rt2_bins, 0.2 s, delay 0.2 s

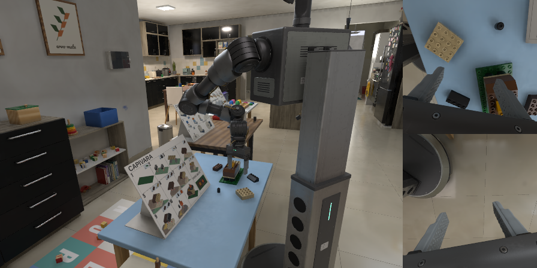R 240 -380 142, 0 0 -100, 78 -63 0, 74. L 188 192 108, 1 0 -100, 95 31 0, 83. Base. Camera -670 797 619, 86 -41 -30, -44 -90 -3

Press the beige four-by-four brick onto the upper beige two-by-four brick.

0 128 128 128 128 128 128 83 110 129 120 128 128 101 62 128 128 128
